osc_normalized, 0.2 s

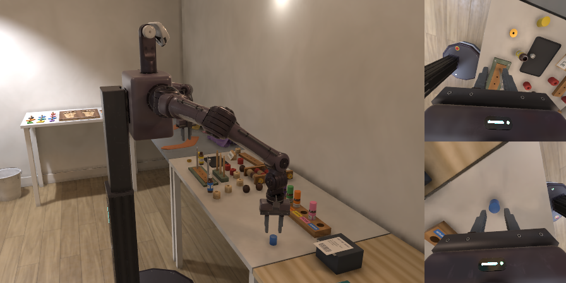R 410 -499 62, 0 0 -100, -92 39 0, 40. L 331 387 190, 0 0 -100, 98 20 0, 32. Base. Camera -255 -1576 809, 34 89 -30, 93 -36 0

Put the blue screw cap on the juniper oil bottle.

[0.004, -0.012, -0.169, 0.000, 0.000, 0.000, 0.28, -0.002, 0.001, 0.000, 0.000, 0.000, 0.000, 0.42, 0.000, 0.000, 0.000]
